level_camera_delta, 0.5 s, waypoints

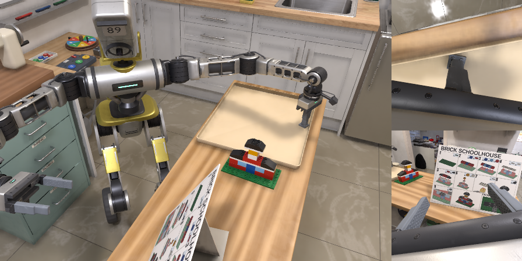R -330 605 520, 99 7 -10, -7 -33 -94, 110. L 458 792 1086, 0 100 0, -75 0 -67, 0. Base. Camera 818, 0 61 79, 100 -1 0

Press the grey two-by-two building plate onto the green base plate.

R500500500 L489501504500500500501 B500500500
